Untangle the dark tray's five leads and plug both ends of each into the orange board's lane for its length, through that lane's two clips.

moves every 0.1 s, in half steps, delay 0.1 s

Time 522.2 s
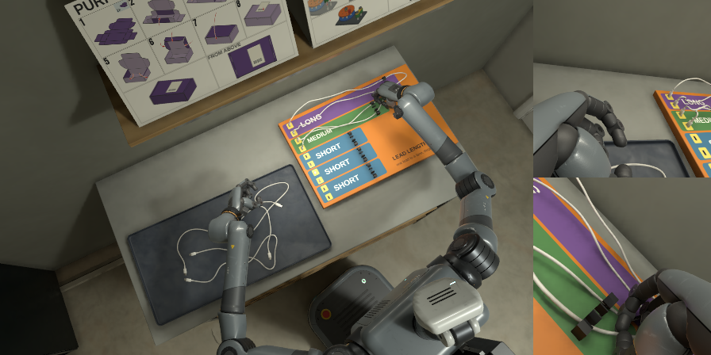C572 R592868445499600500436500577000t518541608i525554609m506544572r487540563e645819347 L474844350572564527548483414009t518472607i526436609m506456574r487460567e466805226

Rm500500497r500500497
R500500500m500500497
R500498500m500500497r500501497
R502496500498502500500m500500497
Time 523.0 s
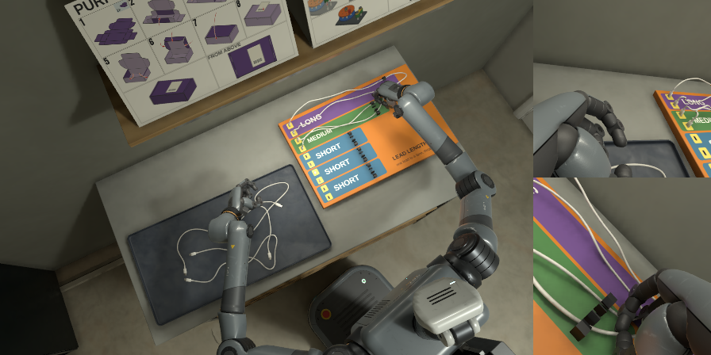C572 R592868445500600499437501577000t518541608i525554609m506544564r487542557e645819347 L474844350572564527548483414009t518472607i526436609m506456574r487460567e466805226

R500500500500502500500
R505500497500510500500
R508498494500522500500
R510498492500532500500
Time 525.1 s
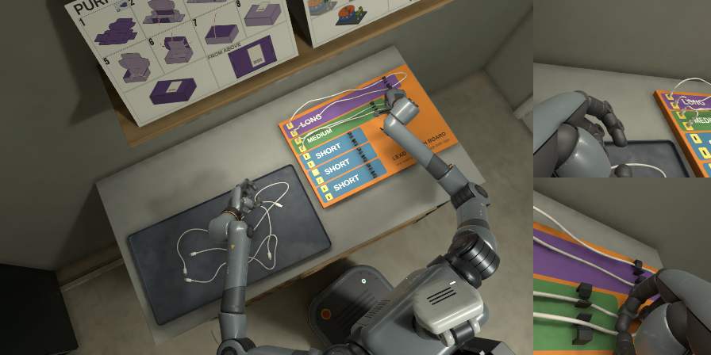C572 R597868440502600498507502600000t518541608i525554609m506545563r486543556e644828340 L474844350572564527548483414009t518472607i526436609m506456574r487460567e466805226

R482502508502472484500
R485502503502476482500
R488502499502480484500
R490502500503486488500
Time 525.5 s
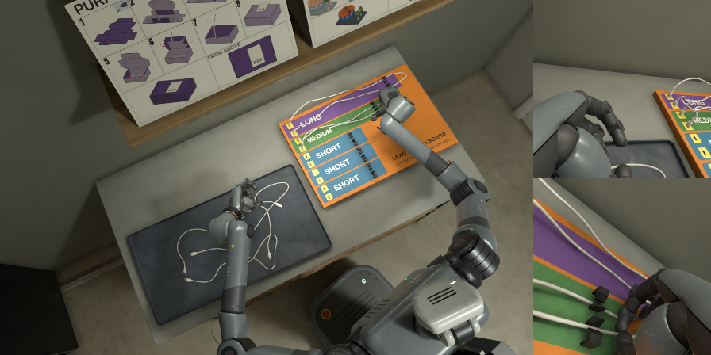C572 R594868441513599501487501599000t518541608i525554609m506545563r486543556e643825343 L474844350572564527548483414009t518472607i526436609m506456574r487460567e466805226

R494502499501492494500
R496502499
R496504499 L498500500
R498502500 L500500500
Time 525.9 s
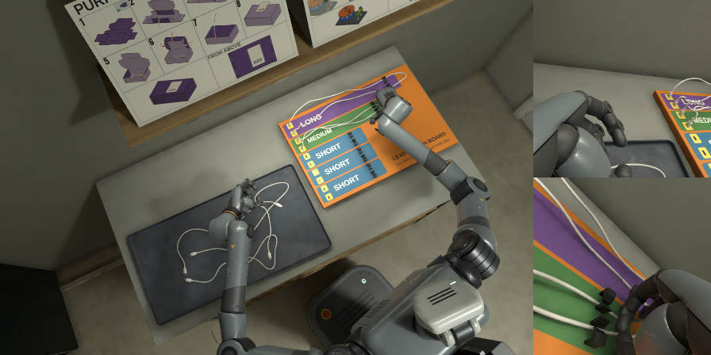C572 R593868442520598503478501597000t518540608i524553609m506545563r486543556e642824344 L474844350572564527548483414009t518472607i526436609m506456574r487460567e466805226

hold
R501502496500508500500
R504502491500514500500
R507500489500516500500
R509500488498516500500
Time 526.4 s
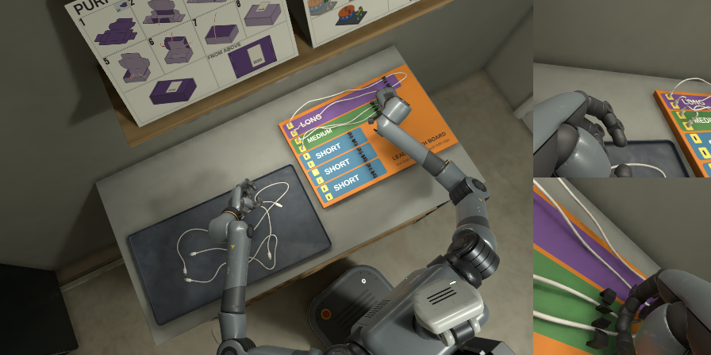C572 R593868441520598503482501598000t518540608i525554609m506545563r486543556e642825343 L474844350572564527548483414009t518472607i526436609m506456574r487460567e466805226

R509500490499516498500
R506500491500514498500
R505500495500508500500
R504500499
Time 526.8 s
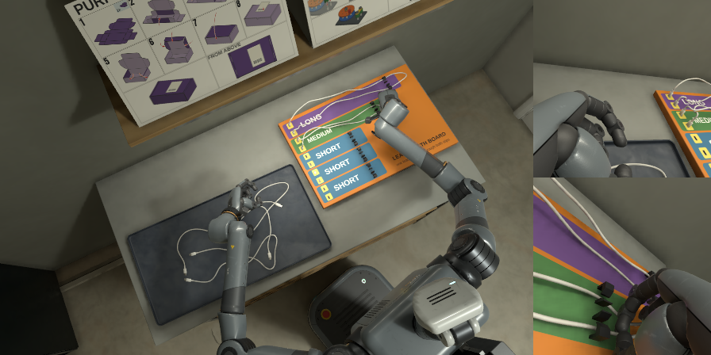C572 R594868438521598500494501600000t518540608i524553609m506545563r486543556e641826343 L474844350572564527548483414009t518472607i526436609m506456574r487460567e466805226

hold
hold
R500500500
Rt500504498i500496497m500499503r500499502
Rt500497499i500502499m500498507r500499505
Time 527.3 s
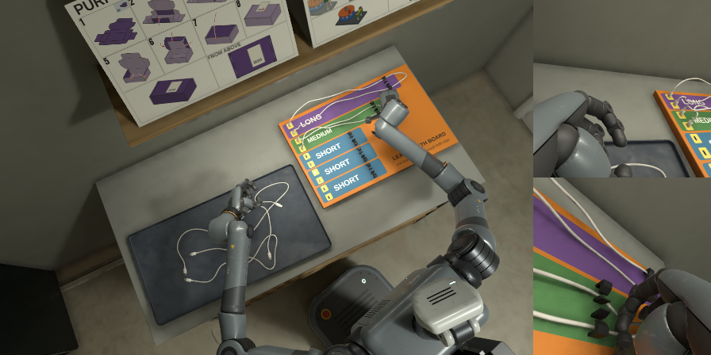C572 R594868438521598500495502600000t518540608i524553609m506545563r486543556e641826343 L474844350572564527548483414009t518472607i526436609m506456574r487460567e466805226

R500500500t500492500i501507500m500499507r500497508
Rt500491500i501507500m500499508r500498507
Rt500494501i501507501m500501506r500499505
Ri500505500r500500503
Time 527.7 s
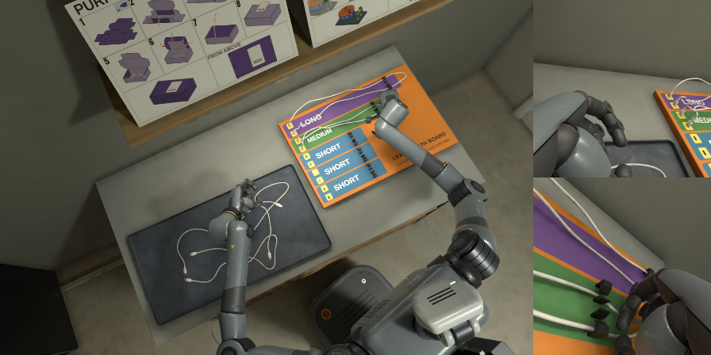C572 R595868438521598499495502600000t518534607i525558609m506543571r487540564e641826343 L474844350572564527548483414009t518472607i526436609m506456574r487460567e466805226

hold
Rt500498500i501504500
Rt500493500i501509500
Ri501510500
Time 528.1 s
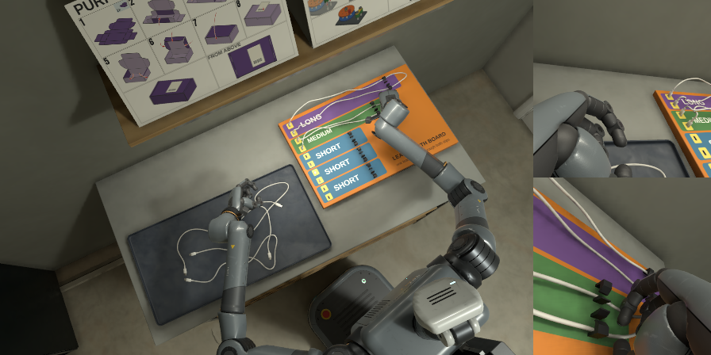C572 R595868438521598499495502600005t518532608i525562609m506544575r487540566e641826343 L474844350572564527548483414009t518472607i526436609m506456574r487460567e466805226

hold
Rt500496500i501506500
R500500502t500493500i501508500
R499500504t500495500i501506500
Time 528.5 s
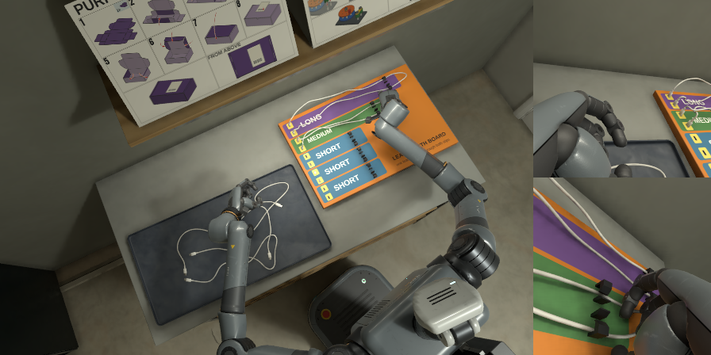C572 R595868438521598499495502600017t518525608i526572608m506544575r487540567e641826343 L474844350572564527548483414009t518472607i526436609m506456574r487460567e466805226

R499500506t500494500i501507500
R499500506
R499500506
R499500506i500500501
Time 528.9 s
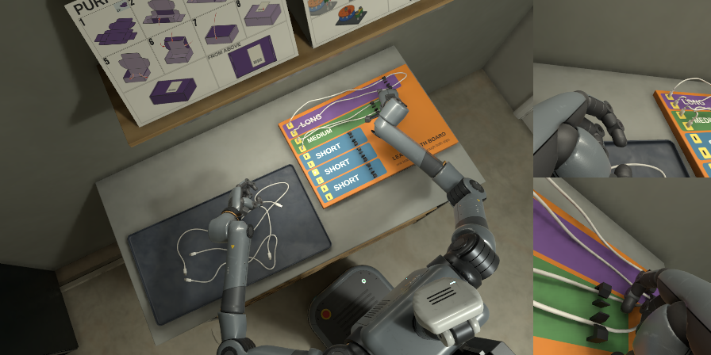C572 R594868439521598499495502600027t517518608i527580608m506544575r487540567e640826343 L474844350572564527548483414009t518472607i526436609m506456574r487460567e466805226

Ri500499501
R498500501i500498501
Ri500498501
Ri500498501
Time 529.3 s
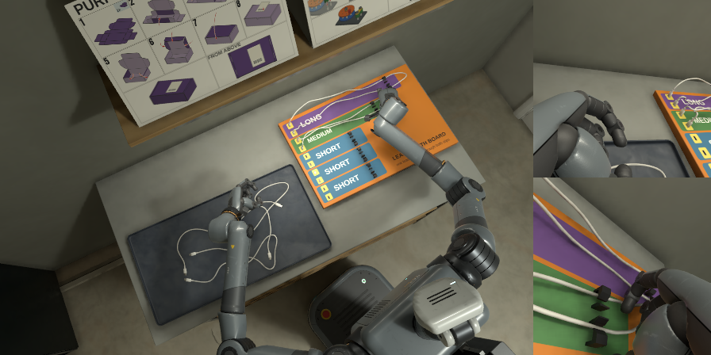C572 R594868440521598500495501600028t517517608i527578609m506544575r487540567e640826344 L474844350572564527548483414009t518472607i526436609m506456574r487460567e466805226

R500498500i500498500
R500486500i500497500
R502472500e508488508
R502464500
R502464500t500503500i500497500
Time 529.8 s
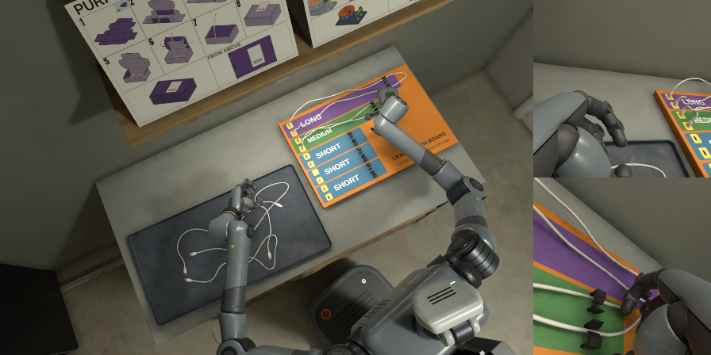C572 R594865440521598500495501600026t517517608i527575609m506544575r487540567e640825345 L474844350572564527548483414009t518472607i526436609m506456574r487460567e466805226

R504462501500498500500t500508500i499492500
R508464500500492502500t500512500i499488500
R520460501496478509500i500495500
R534452502494464515500i500495500
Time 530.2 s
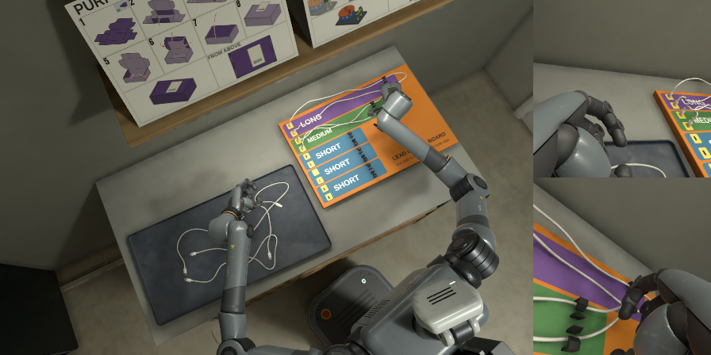C572 R594857440520598500492501600016t517524608i526568609m506544575r487540567e642822346 L474844350572564527548483414009t518472607i526436609m506456574r487460567e466805226

R545444502493454521500t500495499i500498499
R549444501493450521500t500494500i500497500
R541452501495458519500t500499500
R528466503497470514500i500499500
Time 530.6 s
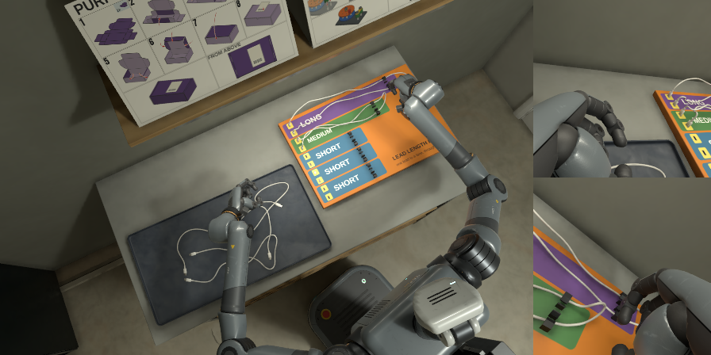C572 R603845441506600500461503592012t517525607i525563609m506544575r487540567e654817343 L474844350572564527548483414009t518472607i526436609m506456574r487460567e466805226

R514482501498484508500t500504500
R504494501t500501499i500499499
Rt500503498i500496498m500499498r500500499
Rt500500499i500499500m500499500r500501500
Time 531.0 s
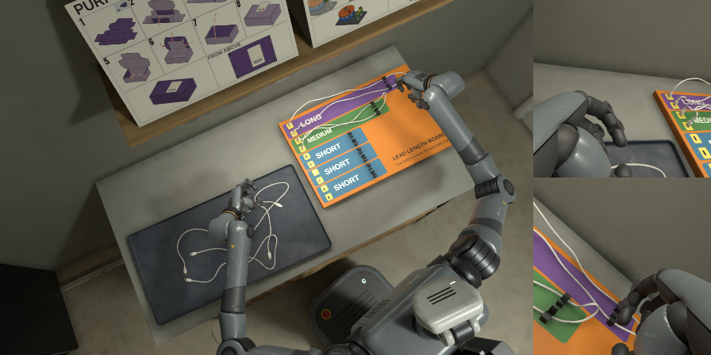C572 R606840441499600499448500585009t518528608i525562609m506544575r487540567e657815343 L474844350572564527548483414009t518472607i526436609m506456574r487460567e466805226

R497500497498500500500t500501500 L497500495500502502500
R479496485497498503500t500499501i500502501m500500501r500500501 L480500479500504508500
R460492468494496507500t500498501i501504501 L461502458498508516500
R441490453491496510500t500497500i501505500 L440502432496512526500
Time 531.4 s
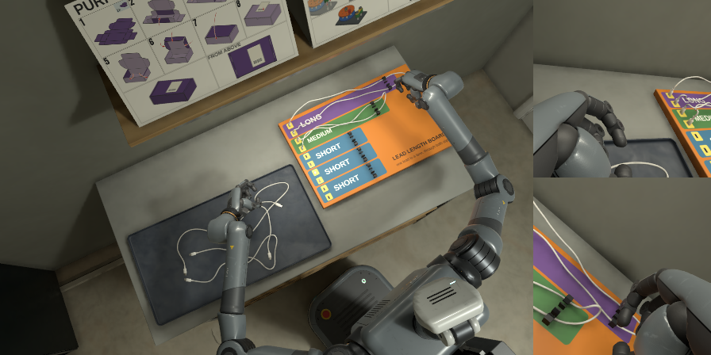C572 R604840440498600498448501585007t518529607i525561609m506543575r487541567e656815343 L473844348570566526547484413009t518472607i526436609m506456574r487460567e465804225

R429488446491496512500 L426502415497514532500
R424488441491494512500 L417504406496516536500
R424486441489494514500i500501500 L416506404495518538500e498462440
R423488443489494514500 L416506404495518538500e499458444
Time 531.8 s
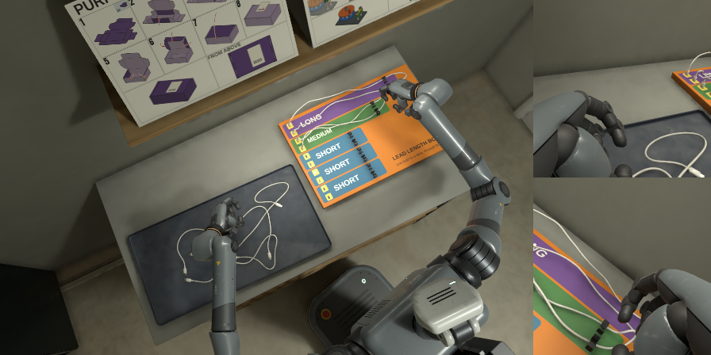C572 R589838429490599492444501583012t517526607i526566609m506543575r487540567e655819342 L457845331555581517541492409009t518472607i526436609m506456574r487460567e464799213

R423488443489494514500 L416506404495518538500
R423488443489494514500 L414506402493518537500
R423486443490494514500 L414506402493518537500
R423488443490496514500 L416508402495518538500
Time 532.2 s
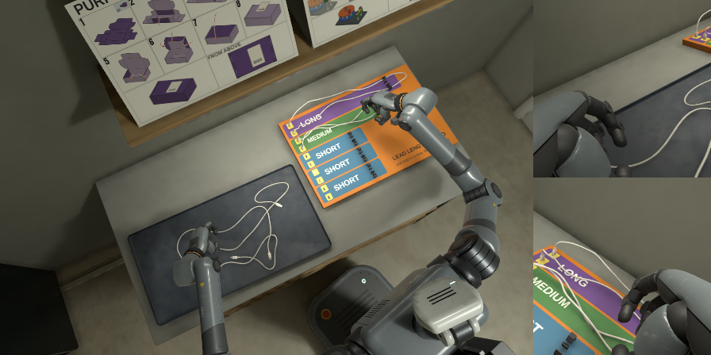C572 R572835416480597483441502580013t517526607i526566609m506543575r487540567e650823342 L437847309531595508530499405009t518472607i526436609m506456574r487460567e465790200

R423490443489496514500 L418508404495518538500
R423488443489494514500 L423510410495518538500
R425488443490494514500 L431518420496516534500e511472472
R425488443490494514500 L450534443496510524500e505492487
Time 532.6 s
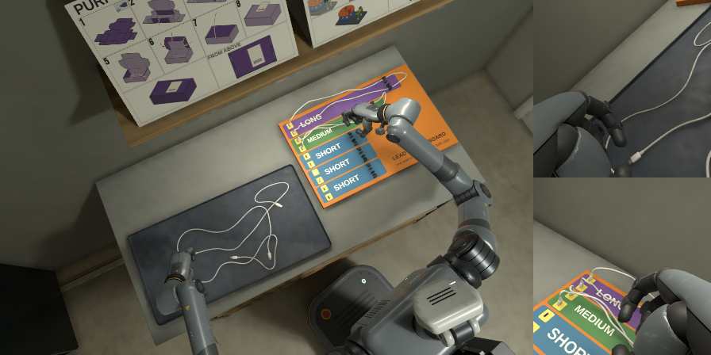C572 R554833403472592474437502578013t517526607i526567609m506543575r487540567e644827341 L418849288504600503516502401009t518472607i526436609m506456574r487460567e468784191

R430490448490494514500 L471548466497504512500
R442492458491496510500 L487554485
R458494469494498509500 L497548497
R479496485497498505500 L502528500
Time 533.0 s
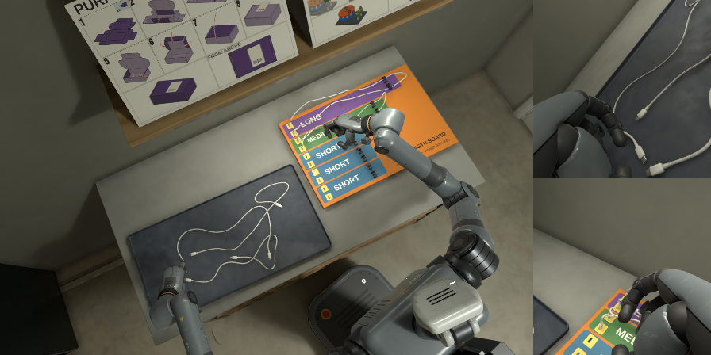C572 R539830392464587467434501575013t517526607i526567609m506543575r487540567e637830341 L410858279493600501511502401009t518471607i526436609m506456574r487460567e469786189

hold
L502498500
hold
hold
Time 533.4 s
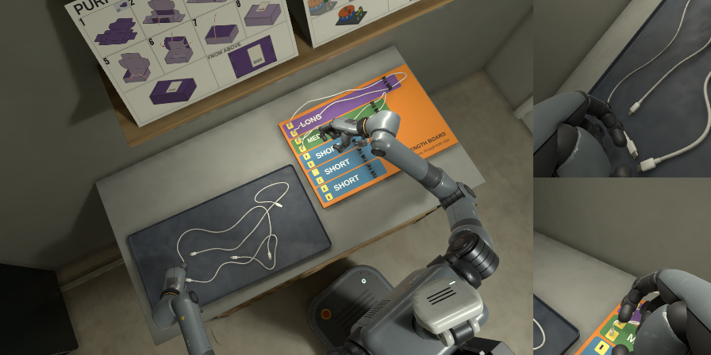C572 R536829390462586466434501575013t517526607i526567609m506543575r487540567e635831341 L410862279492600501511502401009t518471607i526436609m506456574r487460567e469788189

hold
L508516502500500498500i500501499
L516532502t500497500i500503499m500500499r500500498
L516536502499500498500t499500500i500501500m500500501r500501500
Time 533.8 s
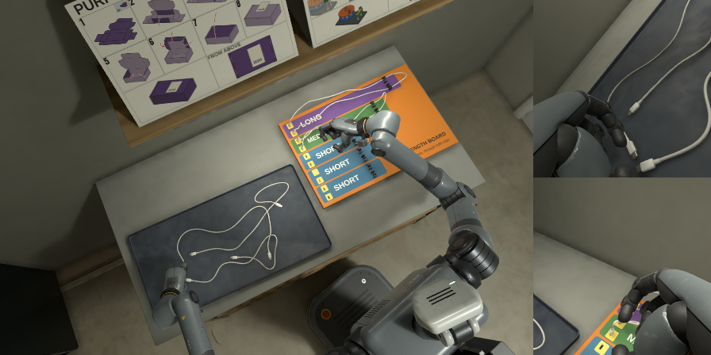C572 R536830390462586466434501575013t517526607i526567609m506543575r487540567e635831341 L410862279493600501511502401009t518471607i526436609m506456574r487460567e469788190

L510530500499500498500i500499501r500500501
L502526500m500500501r500500501
L498522500
L491514502
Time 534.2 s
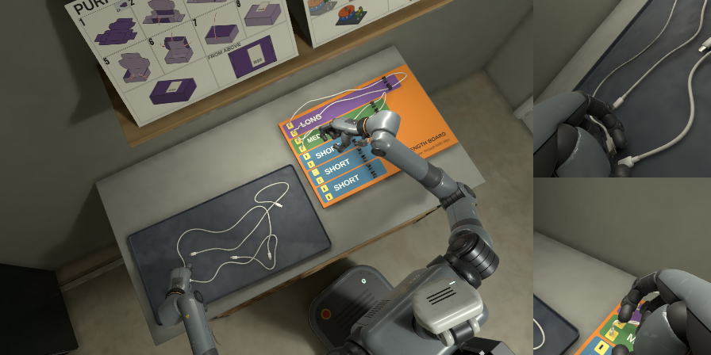C572 R536830390462586466434501575013t517526607i526567609m506543575r487540567e635831341 L413869279494600500511501401008t517471607i525437609m506456575r487460567e469792190

L487506501
L491502502
hold
Lt501500501
